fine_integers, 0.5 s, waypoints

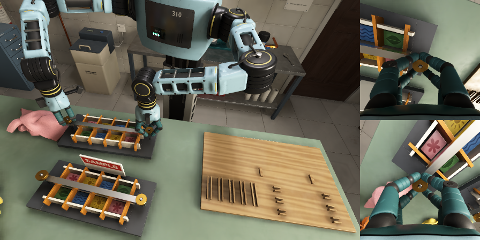R 510 -238 936, 0 0 -100, 53 85 0, 0, tips 20 -6 129, 19 9 130, -19 12 130, -19 -12 131. L 424 64 936, 0 0 -100, -48 88 0, 0, tips 20 5 130, 19 -9 130, -19 -12 131, -19 13 131. Base. Camera 802 300 1500, -63 -20 -75, -37 92 7
50951,-23798,93614,8566,30202,-47,0,1974,-627,12937,1857,877,12967,-1857,1163,13022,-1857,-1181,13080,42372,6447,93633,-7816,30393,-55,0,1999,525,12990,1857,-913,13003,-1857,-1154,13082,-1857,1301,13059,0,0,0

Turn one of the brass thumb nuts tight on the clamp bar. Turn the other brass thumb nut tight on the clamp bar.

50971,-23797,93671,-2449,31302,-21,2465,1883,-1994,13097,1857,1997,13093,-1857,1914,13076,-1857,-1928,13119,42390,6524,93729,-17809,25839,-13,2406,1809,2004,13088,1857,-1935,13100,-1857,-1892,13083,-1857,1960,13062,1,-11,1
